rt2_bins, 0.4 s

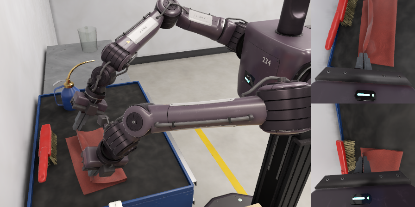R 730 -137 56, 55 7 -84, -83 -11 -55, 2. L 699 95 59, 37 -42 -83, -93 -15 -34, 2. Camera 687 683 648, -24 -81 -54, -96 29 -1

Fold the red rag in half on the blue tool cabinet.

0 143 130 108 130 125 128 197 143 130 107 127 126 128 197
